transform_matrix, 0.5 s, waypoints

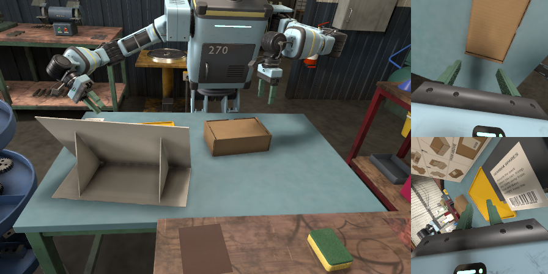R 383 -579 151, 41 65 -64, -36 -53 -77, 32. L 462 70 215, 10 1 -99, -99 -8 -10, 80. Base. Camera 1366 -362 627, -83 18 -53, 18 98 6
right matrix: 0.838 -0.365 0.407 0.383 -0.546 -0.526 0.653 -0.579 -0.024 -0.768 -0.639 0.151; gripper: 0.032
left matrix: 0.078 -0.992 0.104 0.462 -0.997 -0.077 0.007 0.070 0.002 -0.104 -0.995 0.215; gripper: 0.080
base: 0.000 0.000 0.000

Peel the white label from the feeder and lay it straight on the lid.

right matrix: 0.663 -0.545 0.513 0.323 -0.741 -0.383 0.551 -0.663 -0.103 -0.746 -0.658 0.171
left matrix: 0.078 -0.991 0.104 0.462 -0.997 -0.078 0.006 0.070 0.002 -0.105 -0.995 0.215
